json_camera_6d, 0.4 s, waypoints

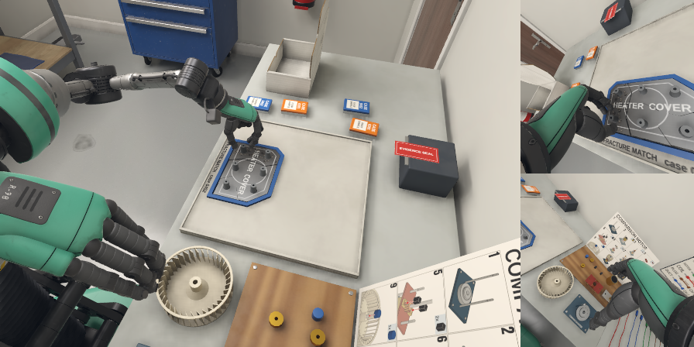R -169 90 367, -2 67 74, 100 3 0, 96, tips 15 -12 123, 21 106 124, 4 106 125, -13 107 122, -28 104 102. L -44 -78 873, -4 66 75, -94 22 -24, 26, tips 15 -26 125, 24 -67 126, 6 -67 125, -10 -40 64, -22 -39 59. Base. Camera 653, 2 -66 -75
{"right": {"position": [-0.169, 0.090, 0.367], "rotation": [0.018, -0.743, 0.669, 1.000, 0.026, 0.001], "gripper": 0.096, "thumb": [0.015, -0.012, 0.123], "index": [0.021, 0.106, 0.124], "middle": [0.004, 0.106, 0.125], "ring": [-0.013, 0.107, 0.122], "little": [-0.028, 0.104, 0.102]}, "left": {"position": [-0.044, -0.078, 0.873], "rotation": [0.330, 0.714, -0.618, -0.943, 0.224, -0.245], "gripper": 0.026, "thumb": [0.015, -0.026, 0.125], "index": [0.024, -0.067, 0.126], "middle": [0.006, -0.067, 0.125], "ring": [-0.010, -0.040, 0.064], "little": [-0.022, -0.039, 0.059]}, "base": [0.000, 0.000, 0.000]}

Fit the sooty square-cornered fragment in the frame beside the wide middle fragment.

{"right": {"position": [-0.169, 0.090, 0.367], "rotation": [0.018, -0.743, 0.669, 1.000, 0.026, 0.001], "gripper": 0.096, "thumb": [0.015, -0.012, 0.123], "index": [0.021, 0.106, 0.124], "middle": [0.004, 0.106, 0.125], "ring": [-0.013, 0.107, 0.122], "little": [-0.028, 0.104, 0.102]}, "left": {"position": [-0.050, -0.132, 0.814], "rotation": [0.330, 0.713, -0.619, -0.943, 0.229, -0.240], "gripper": 0.033, "thumb": [0.015, -0.022, 0.125], "index": [0.024, -0.071, 0.126], "middle": [0.006, -0.071, 0.125], "ring": [-0.010, -0.040, 0.066], "little": [-0.021, -0.039, 0.059]}, "base": [0.000, 0.000, 0.000]}
